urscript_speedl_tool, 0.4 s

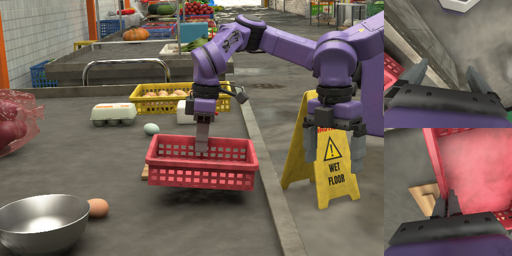R 8 364 1266, -12 99 0, -3 0 -100, 10. L 267 337 1029, 0 100 0, 69 0 -73, 94. Camera 1155, -1 24 97, 100 4 0

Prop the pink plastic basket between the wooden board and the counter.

speedl(in_tool([0.025, -0.191, -0.022, 0.00, -0.10, 0.00]), a=5) # right
rq_move(255) # right
speedl(in_tool([0.000, 0.000, 0.000, 0.00, 0.00, 0.00]), a=5) # left
rq_move(0) # left
